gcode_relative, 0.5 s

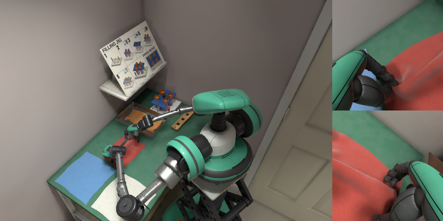R 524 205 23, -3 8 -100, 91 41 1, 65, tips 15 6 125, 24 87 126, 6 86 125, -10 40 66, -22 39 60. L 457 371 53, 6 -16 -99, -96 -30 -1, 0, tips 11 -46 120, 25 -47 125, 5 -60 123, -10 -43 56, -22 -42 51. Base. Camera -395 659 1273, 56 -44 -70, -61 -79 1

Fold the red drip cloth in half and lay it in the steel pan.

T1 G91 G1 X-5.3 Y-1.6 Z0.4 A0.0 B0.0 C0.0 S50.8
T1 M100 (thumb) 0.2 5.5 0.0
T1 M100 (index) -0.1 -7.3 0.0
T1 M100 (middle) -0.1 -7.8 0.1
